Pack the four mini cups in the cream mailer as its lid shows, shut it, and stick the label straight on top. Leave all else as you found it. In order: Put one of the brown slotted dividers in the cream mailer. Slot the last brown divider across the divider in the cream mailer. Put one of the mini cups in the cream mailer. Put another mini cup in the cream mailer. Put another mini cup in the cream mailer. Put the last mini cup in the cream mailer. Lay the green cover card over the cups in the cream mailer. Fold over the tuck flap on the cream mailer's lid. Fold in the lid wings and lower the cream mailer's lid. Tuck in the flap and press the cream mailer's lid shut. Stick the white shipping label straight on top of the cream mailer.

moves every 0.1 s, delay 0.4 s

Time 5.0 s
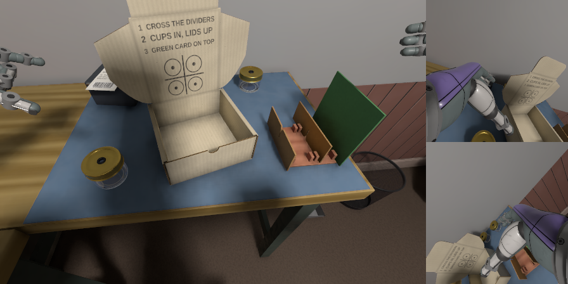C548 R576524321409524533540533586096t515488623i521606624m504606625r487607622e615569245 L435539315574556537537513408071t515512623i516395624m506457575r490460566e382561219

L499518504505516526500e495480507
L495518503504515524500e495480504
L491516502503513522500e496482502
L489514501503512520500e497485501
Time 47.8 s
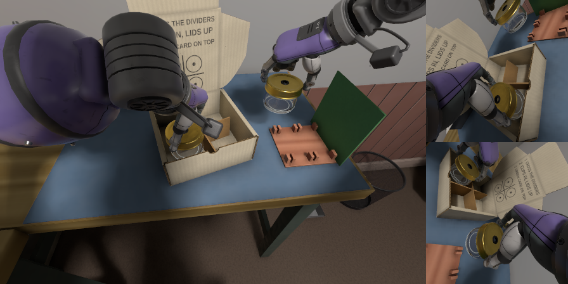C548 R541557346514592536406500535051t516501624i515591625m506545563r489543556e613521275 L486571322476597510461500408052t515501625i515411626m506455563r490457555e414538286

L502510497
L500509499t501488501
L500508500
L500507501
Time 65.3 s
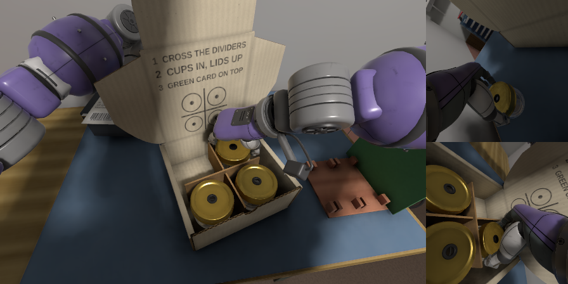C548 R512582320512593534406500533052t516503624i515594625m506545563r490543556e604531287 L481583367502597526400500508050t515498625i515408626m506456568r490460560e429542292

Rt500496500i500501500m500499504r500499504 L500498500
R500498500t500495500m500498507r500499505 L500489500
R500496500m500499507r500499505 L499478498i501514501m500499499r500499500
R500490500m500500506r500499505 L492469488
R501483500499499500500t499503500i500497500m500501505r500499505 L483468476
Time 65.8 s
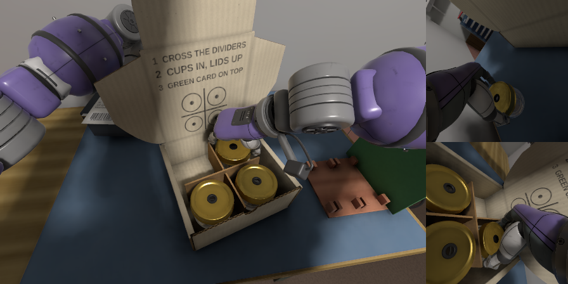C548 R512582320512593534406500533055t516501624i515596625m506545563r490543556e604531287 L481583367502597526400500508050t515497625i515407626m506456564r490458556e429542292

R504474500497497500500t499509500i500491500 L476468466
R511468499495495501500t499512500i500488500 L474469462e456491478
R527470497494493502500t500511500i500488500 L472471460e458489476
R541477494494493502500t500511500i500488500 L472473461
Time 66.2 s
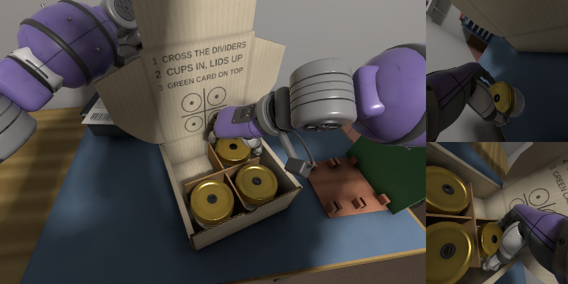C548 R512580320512593534406500533059t516497625i515597625m506543572r490541563e604529287 L479574364502597526400500507051t515497625i515407626m506455563r490457556e422538290

R550482493494493501500t500510500i500488500 L470474461
R552484493493493501500t500510500i500488500 L467477462
R554484493493492501500t500509500i500487500 L463479463
R554484493493492501500t500509500i500494500 L461481463
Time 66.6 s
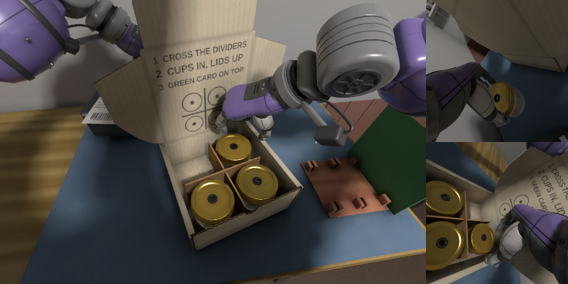C548 R520568319508596528403500525039t515510625i515583625m506544574r490541566e613524276 L468562349502596527400500507051t515497625i515407626m506455563r490457556e405534280

R553484493493493501500t500510500i500494500 L461482464
R553485493493493501500t500503499i500494499m500500499 L462483465e475492463
R554485493493493501500t500501500i500497500m500499500 L466484464
R555485493493493500500t500501500i500498500 L472485462
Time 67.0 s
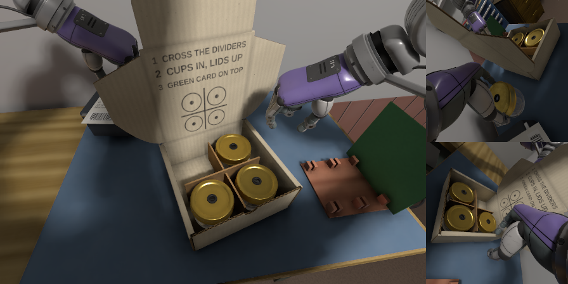C548 R541561316503598521401500515019t515522625i515567626m506544574r490541566e622526259 L454552333502596527400500507051t515497625i515407626m506455563r490457556e392533267

R553485493493493500500t501507499i501495499m500500499r500500499 L486488462499497500500
R554485493493493500500t500503500i500501500m500501500r500500501 L498490461499493500500
R554485493493492500500r500500501 L513493460499489500500
R550489493493493500500m500500501 L524496461499487500500
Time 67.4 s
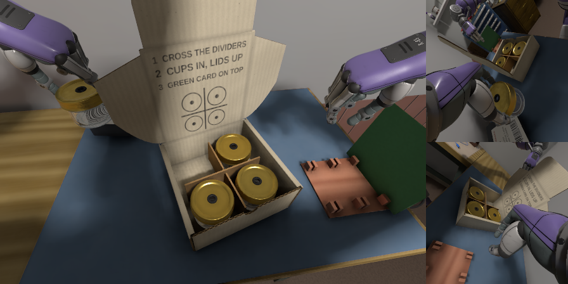C548 R560555313499599513400498506011t515527624i515562625m506544574r490541566e625527250 L441546320502596527400500507051t515497625i515407626m506455563r490457556e384530255

R536501496495495500500 L531499468500486500500
R520512498 L533502478500486500500
R508513499 L533505487499484499500
L531506494499482499500e504492514
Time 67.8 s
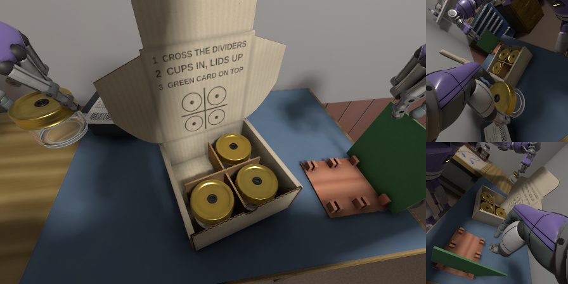C548 R584547309496600504400496494008t515531624i516562625m506544574r490540566e626527247 L441542302499597526400500496051t515497625i515408626m506455563r490457556e378528239

R500501500499500499500 L530507501500481499500e508492523
L530508506500480499500
L531510510500479499500
R500500501 L530509512500479500500
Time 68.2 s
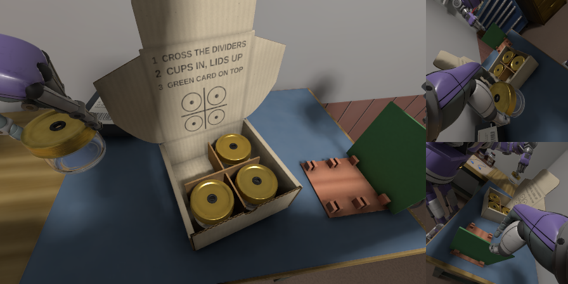C548 R591550308495600500400495492008t515530625i515563625m506544575r490541566e626527246 L454543294493597525403500474051t515497625i515408626m506455563r490457556e378526241

L530509512500480500500
L530509512500480500500
L529510512500480499500
L530510512501479499500
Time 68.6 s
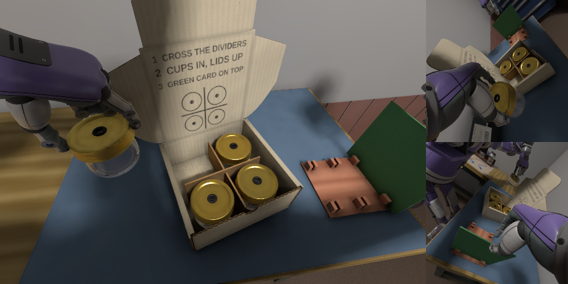C548 R591550308496600500400496492008t515530625i515563625m506544575r490541566e626527246 L466547296486597522414500448051t515497625i515408626m506455563r490457556e385523256

L530510512501480500500
L529509512500480500500
L528510513500480500500
L524511512500481500500
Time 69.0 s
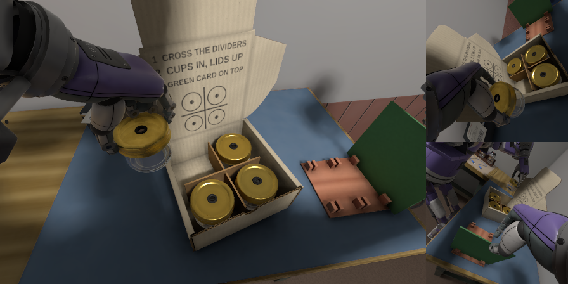C548 R591550308496600500400496492008t515530625i515563625m506544575r490541566e626527246 L477551301481597517433500426051t515497625i515408626m506455563r490457556e398520274

L515513512500488500500
L506514511500495500500
L500510507
hold
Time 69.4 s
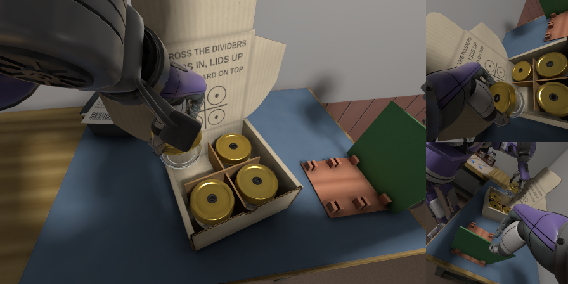C548 R591550308496600500400496492008t515530625i515563625m506544575r490541566e626527246 L488554305477597512453500412051t515497625i515408626m506455563r490457556e412518284

hold
hold
hold
R500505500500499500500 L500506502
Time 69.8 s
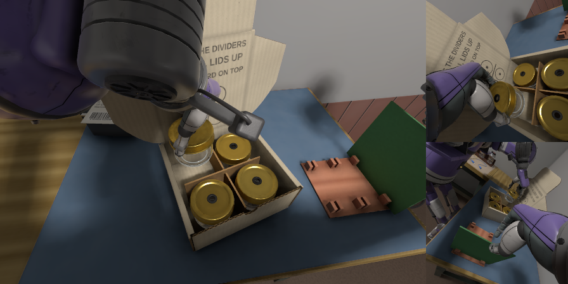C548 R591550308496600500400496492008t515530625i515563625m506544575r490541566e626527246 L492560309476597509464499407051t515497625i515408626m506455563r490457556e419520288

R499509500 L500513503
R499512499500499501500 L500520503
R500511499500498501500 L500522501t499488501
R500511500 L500523500
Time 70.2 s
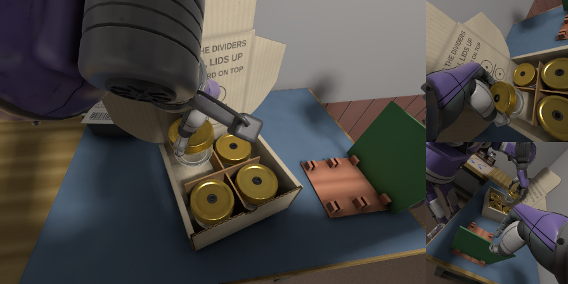C548 R591550308496600500400496492008t515530625i515563625m506544575r490541566e626527246 L492560309476597509463500407051t515497625i515408626m506455563r490457556e419520289

R500511500500499500500t500504500i500497500 L499523500
R500509500t500506500i500495500 L500524500
Rt500506500i501495500 L500523500
R499502500t500505500i501494500 L500520500
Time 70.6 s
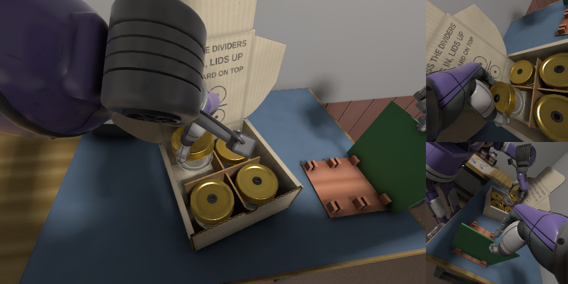C548 R591555307495600500401495489008t515530625i515563625m506544575r490541566e626528245 L492568310476597509463499407051t515498625i515408626m506455563r490457556e418526289

Rt500505500i501495500 L500515500t501487500e499506500
Rt500505500i500494500 L500511500
Rt500503500 L500507500t501490501i500510501
Rt500506497i501493497m500500499r500500499 L500504500t500497500i500503500
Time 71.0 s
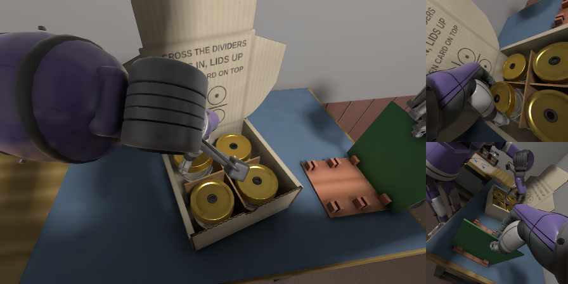C548 R591558308495600499401495489000t515536625i516559626m506544575r490541566e626528245 L492576310476597509463499407051t514498625i515408626m506455563r490457556e418531289

Rt501511495i502488495m500500497r500500497 L499501501t499501500i500499500
Rt502515494i503486494
Ri502487495m500500497r500500497
Rm500500497r500500497 Lt500499500i500501500
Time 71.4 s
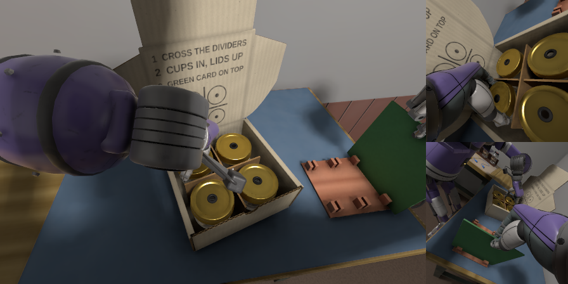C548 R591557307495600500401495489000t515539625i516554626m506544574r490541566e626528245 L491581310476597509463499407051t515498625i515408626m506455563r490457556e418533289

Rt501514495m500500497r500500497
R500499500m500500497r500500497 Lt500501500i500499500
R500491500 L500499500
R500481500i503486494m500500497r500501497 L500496500
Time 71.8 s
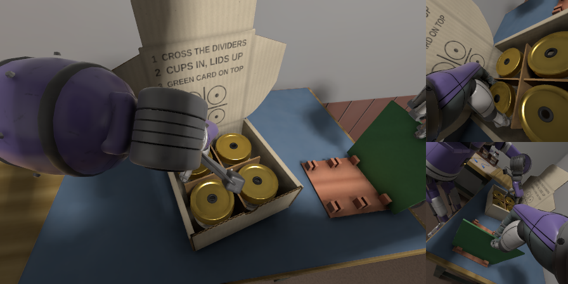C548 R591558307495600500401495489000t515540624i516553625m506544571r490541563e626528245 L491581311476597509463499407054t514500625i515406626m506455563r490457556e418533289

R496478501500505500500 L500491500t500501500i500499500m500501503r500501503
R491481503500511499500m500500497r500501498 L500486500t501502500i500498500m500501507r500502506
R484486506500515499500 L500478499t501503500m500501507r500502506
R478490507500517499500m500501498r500501499 L499473498500500499500t501504500i500497500m500500506r500501505
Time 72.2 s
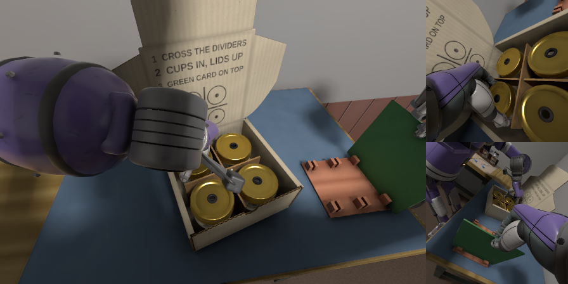C548 R591556307495600499401495489000t515540624i516553626m506544568r490541559e626528245 L491581311476597509463499407055t514501625i515405626m506455563r490457556e418533289

R473495508499518499500 L496474495499504497500m500500504r500501504
R472497509500518499500 L493479492497508494500t500501500m500500503
R470498509500518499500 L491483489495511491500e469496480
R469498509500519500500t503514495 L490486488494513490500r500500501
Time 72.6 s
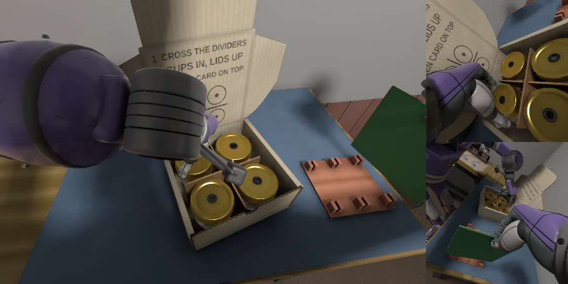C548 R586548309496600500400496504000t515540624i518553625m506544564r490542557e626527245 L491574310476597509463500407058t515503625i515403626m506457570r490459562e418528288

R469498509500519500500 L490487487494513490500m500500501
R470498510500518499500 L491489488495512491500
R470497510500519499500 L494492492497508494500
R471497509500518499500
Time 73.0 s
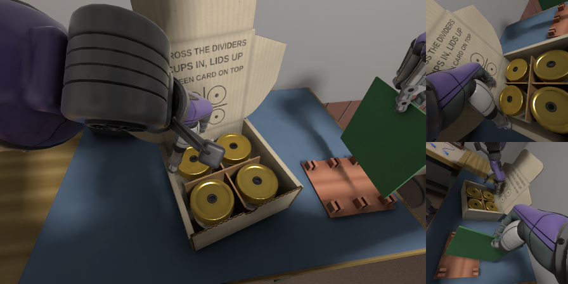C548 R576547312498600500404498527000t515540624i518553625m506545563r490543556e626527246 L489567307484598508455499411061t515505625i515401626m506457574r490460565e410527284

R482499505500512500500
R494500502 L501501501499500500500
R500500500
hold
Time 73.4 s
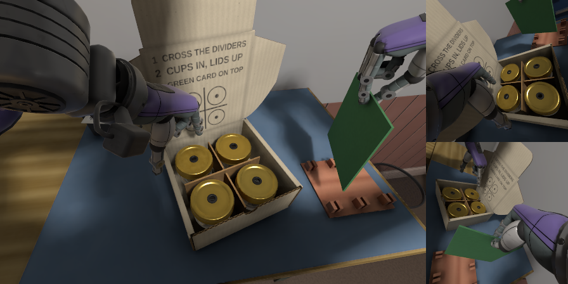C548 R562546317500600500416500554000t515540624i518553625m506545563r490543556e624526252 L486562303497600503441500420061t515505625i515401626m506457574r490460566e399528275

Rt504514495
B497497502
B492492507
B486486512
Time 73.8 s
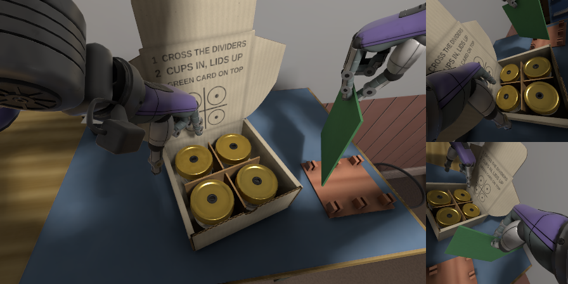C548 R559546318500600500420500560000t515540624i518553625m506545563r490543556e624526253 L486562303497600502440500420061t515505625i515401626m506457574r490460566e399528275

L502499498 B481479517
B476474521
B472470524
B469467527
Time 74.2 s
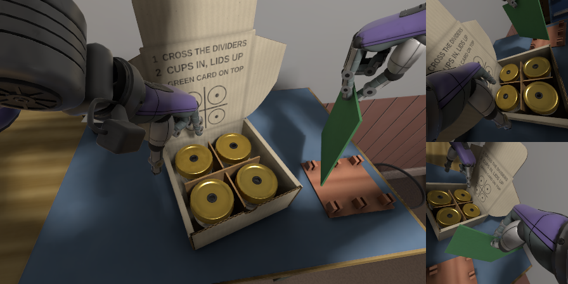C548 R559546318500600500420500560000t516540624i518553625m506545563r490543556e625526253 L486563303497600502440500420061t515505625i515401626m506457574r490460566e400528273

B467464530
B466462531
B465461531
B465461531
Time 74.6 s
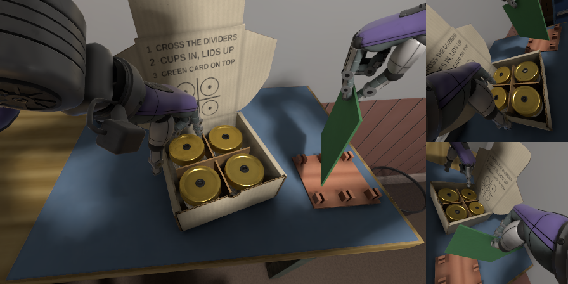C548 R559546318500600500420500560000t516540624i518553625m506545563r490543556e626526253 L486562303497600502440500420061t515505625i515401626m506457574r490460566e400528272

B466462531
B468465529
Rt505514495 B471469526
B475473522
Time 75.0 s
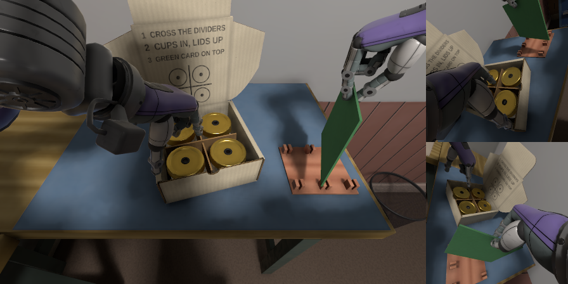C548 R559546318500600500420500560000t516540624i518553625m506545563r490543556e624526253 L486562303497600502440500420061t515505625i515401626m506457574r490460566e399528275

B479477519
B484483514
B489489509
hold
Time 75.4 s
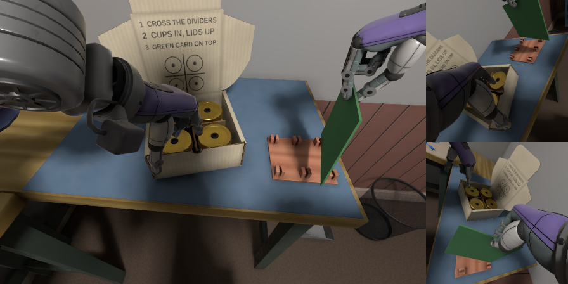C548 R559546318500600500420500560000t516540624i518553625m506545563r490543556e625526253 L486562303497600502441500420061t515505625i515401626m506457574r490460566e399528273

hold
hold
hold
hold
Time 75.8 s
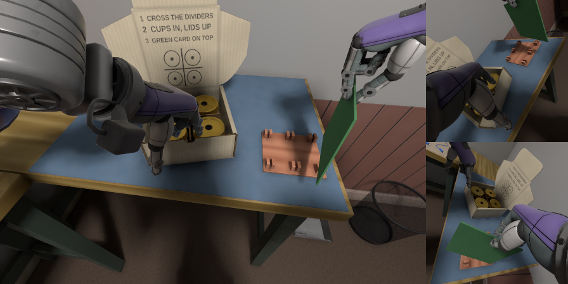C548 R559546318500600500420499560000t517540624i518553625m506545563r490543556e623526254 L486562303497600502441500420061t515505625i515401626m506457574r490460566e398528275

hold
hold
hold
R500498500 L500498500
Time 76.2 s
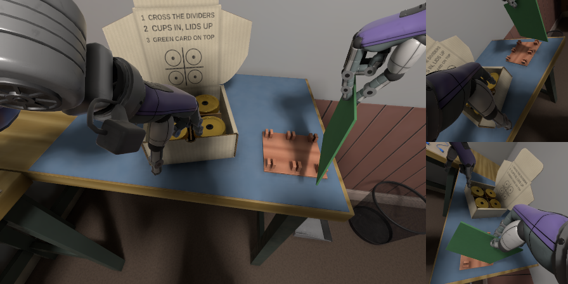C548 R559546318500600500420500560000t517540624i518553625m506545563r490543556e624526253 L486562303497600502440500420061t515505625i515401626m506457574r490460566e399528275

R500490499501500500500e500494500 L500491500501500500500e503503500
R500481499e499487500 L500481500e505502499
R500472499501500500500e499482501 L500472500501500500500e507496497
R500470499501500500500e498481502 L500469499501500500500e507489496
R500474499e498482500 L500474499e505487494
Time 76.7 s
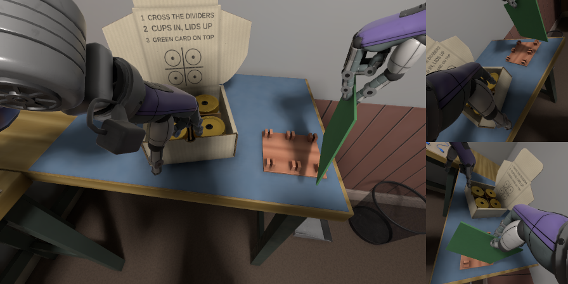C548 R559546318500600500420500560000t517540624i518553625m506545563r490543556e624525253 L486562303497600502440500420061t515505625i515401626m506457574r490460566e399529275

R500478499e498483500 L500479499e505487493
R500481500e498484500 L500481500e504487491
R500482501e497485500 L500482500e504486489
R500484501e496488501 L500484500e505489488
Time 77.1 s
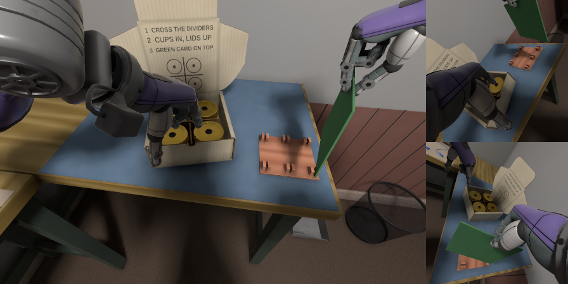C548 R558543321500600502420498559000t517540624i518553625m506545563r490543556e623527258 L486560307497600504440502420061t515505625i515401626m506457574r490460566e401535278

R500488501499500500500e495491501 L500488501499500500500e506493486
R500497502498500500500e494497502 L500497502498500500500e506500487
R500504502e496502502 L500504501e504505493
Re498503502
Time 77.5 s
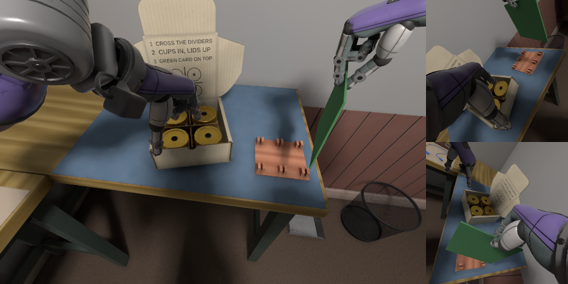C548 R558545326500600502420498559000t517540624i518553625m506545563r490543556e621530263 L485561312497600504440501420061t515505625i515401626m506457574r490460566e401539280

hold
hold
R480500507503507502500 L484502510504499498500
R460502514506514504500 L468505521507497496500
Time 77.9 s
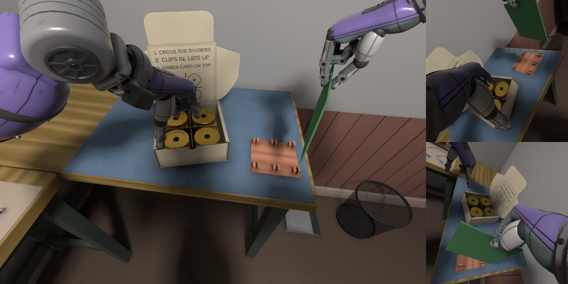C548 R557550333500600500420500559000t517540624i518553625m506545563r490543556e618536270 L484566318497600501440499420061t515505625i515401626m506457574r490460566e403546281

R447502518508517505500 L458506527508496496500
R446501518509517505500 L458506527509496496500
R448502517509518505500 L460506527510497495500
R449503517509518505500 L460507527510497495500
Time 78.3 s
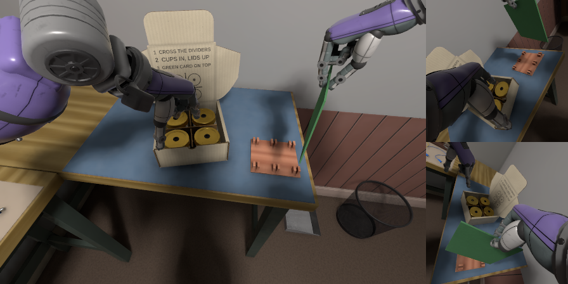C548 R552550335498600503424497564000t517540624i518553625m506545563r490543556e616538274 L480567321499600505441503419061t515505625i515401626m506457574r490460566e397547276

R448503517509518505500 L459506527509496495500
R448504518509518505500 L459507527509496496500
R451506518509518506500 L459507527509496496500
R454508517509517506500 L460507526509497496500
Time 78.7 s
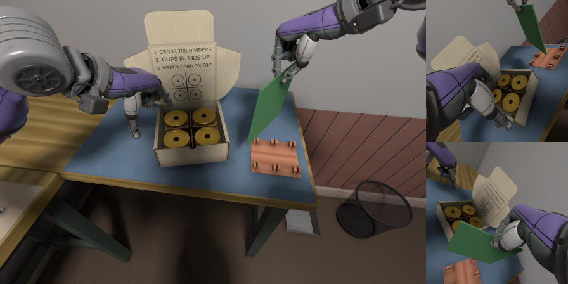C548 R531551343494599515442484580000t517540624i518553625m506545563r490543556e605543288 L464569333505598517446517418061t515505625i515401626m506457574r490460566e388549263

R457511516509517505500e453512524 L460506526509497495500
R458513517509518505500e451511520 L462506525509496495500
R460514517509518505500e451512516 L476505516506497497500
R461514516509517505500 L491501506
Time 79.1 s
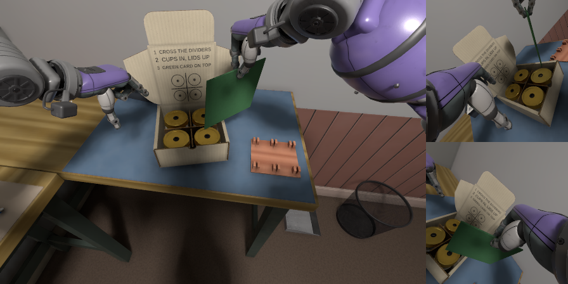C548 R510553351492596528465471589000t517540624i518553625m506545563r490543556e587549301 L448572344509595529452530418061t515505625i515401626m506457574r490460566e384550254

R466517515509516504500
R472517514508513504500
R482519513505508502500
R492519512
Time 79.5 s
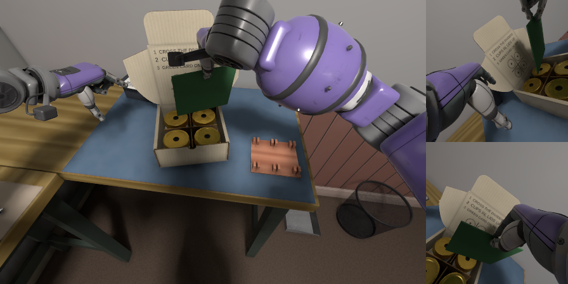C548 R493558358494591541490458590000t517540624i518553625m506545563r490543556e567554308 L436574352513591539457541419061t515505625i515401626m506457574r490460566e383551250

R498513508
hold
Rt505514495 L500499500
hold
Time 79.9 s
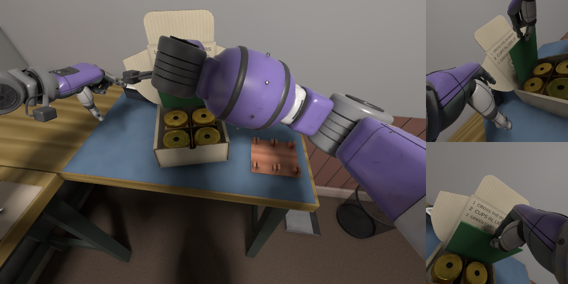C548 R484564363497587549505451587000t517540624i518553625m506545563r490543556e556557309 L436574352513591539457541419061t515505625i515401626m506457574r490460566e382551250

hold
R501503501
R500506502
R500507502
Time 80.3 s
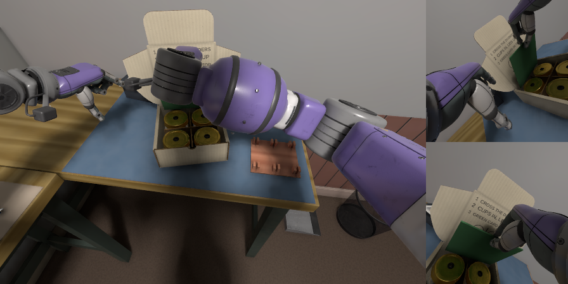C548 R483568365497587550506450587000t517540624i518553625m506545563r490543556e555559308 L436574352513591539457541420061t515505625i515401626m506457574r490460566e382551250

R500505501t503511496i500490496
R500503501500499499500t501504499i500497499
R500503499499498499500t500499500i500501500
R501506492498497499500t500499500i501501500e506499500
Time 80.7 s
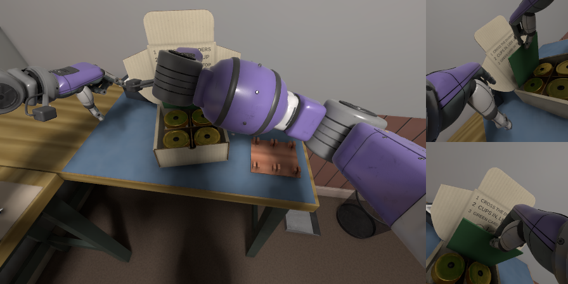C548 R483569366497587550505450587000t518540624i518553625m506545563r490543556e555560308 L436574352513591539457541419061t515505625i515401626m506457574r490460566e382551250

R502511484497496499500t500498500i500501500
R502515480497496499500t500498500i500502500
R502518480498497499500t500494500i499506500m500500502r500499501
R502520481498497499500t499491500i498509500m500499505r500499505
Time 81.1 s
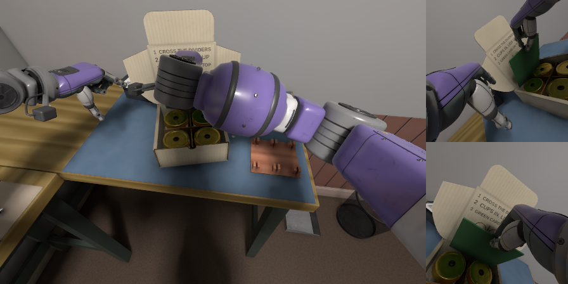C548 R483571365497587549504451587000t517539624i518555626m506545563r490543556e557560308 L436574352513591539457541420061t515505625i515401626m506457574r490460566e382551250

R502522481498496499500m500500506r500498506
R503523483498496499500t498496500m500500504r500498506
R502525484497497498500i499502500m500500502r500499505e509509493
R501524487497497499500m500500502e507507494
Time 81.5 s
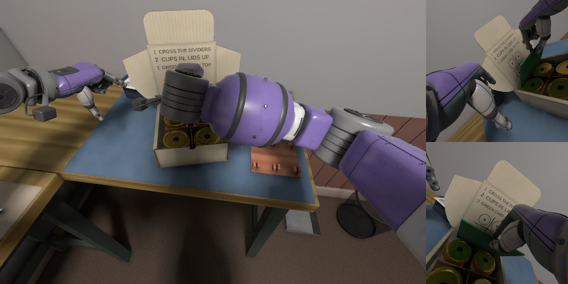C548 R484577357496589546498454589003t517534624i518559626m506545564r490542557e560564305 L436574352513591539457541420061t515505625i515401626m506457574r490460566e382551250

R501523490498497499500i499500500m500500502
R502523493497497499500m500500502
R501520494496497499500m500500502
R501517496494498499500m500500502
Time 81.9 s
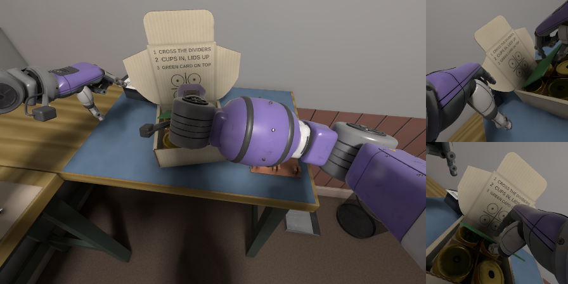C548 R484587350496590543493457590011t515529624i516565626m506544570r490540565e563568303 L436574352513591539457541420061t515505625i515401626m506457574r490460566e382551250

R500516497493500499500t500498500i500502500m500500502
R500511498492500499500t500494500i500506500
R500505498491500499500
R500502499487500498500
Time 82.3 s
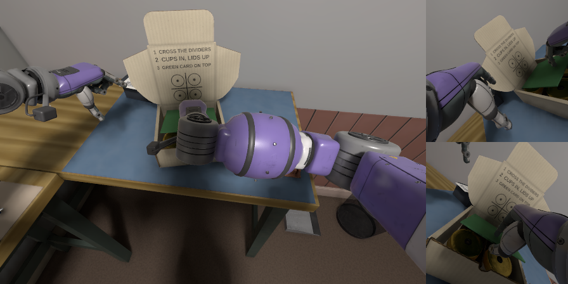C548 R485596347495592538489461591011t515528625i515565626m506544572r490540566e566571300 L436574352513591539457541420061t515505625i515401626m506457574r490460566e382551250

R500501501483500497500e493490508
R500501501481500497500
R500501502480500498500
R499501502482500498500
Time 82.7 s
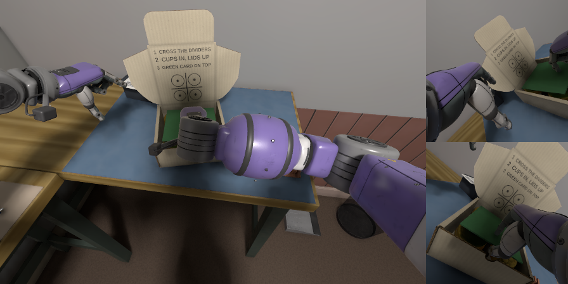C548 R485600346497596527488473596019t515523625i515571626m506544574r490540566e564571301 L436574352513591539457541420061t515505625i515401626m506457574r490460566e382551250

R499500503485500498500
R500500502491500499500
hold
hold
